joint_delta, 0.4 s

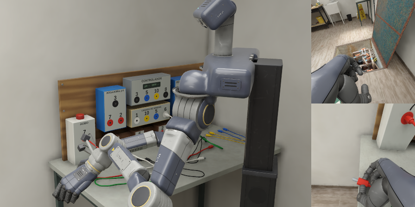R joints 6 36 -52 54 -16 -55 114, 652 -85 5, 40 32 -86, 62 -78 0, 2, tips 17 35 106, 19 58 107, 6 45 63, -10 43 55, -22 42 51. L joints 69 48 -101 113 3 -89 115, 486 272 140, 39 -16 -91, -43 -90 -2, 12, tips 17 -27 106, 17 -66 108, 7 -43 74, -10 -40 66, -21 -39 60. Torso joints 644. Base. Camera -121 1257 769, 28 -92 -26, -95 -30 1

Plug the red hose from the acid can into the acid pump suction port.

R549484487669516369441498t502514492i503484490m500501499r500501500l501501499 L501499497499498502501501t500500500i500500500m500500500l500500500 T502 B500500500
